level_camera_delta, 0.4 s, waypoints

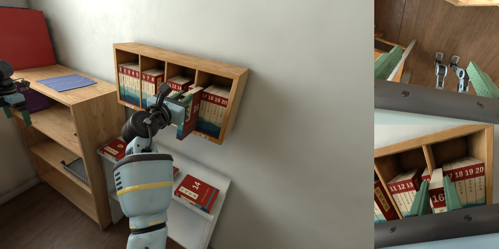R 20 219 535, 50 -11 86, 86 0 -50, 23. L -679 463 670, 0 100 0, 93 0 -36, 110. Base. Camera 685, 6 52 85, 99 -12 0

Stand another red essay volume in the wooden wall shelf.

R525501540499499500477 L500500500 B500500500
